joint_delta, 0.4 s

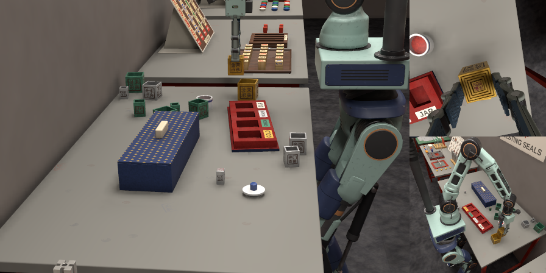R joints 10 20 -28 126 17 36 -51, 342 -216 149, 1 0 -100, 1 -100 0, 49. Torso joints 390. Base. Camera 212 1762 614, 11 -93 -35, -99 -11 -3

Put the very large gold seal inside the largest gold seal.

R485472465563508471538491 B500500500
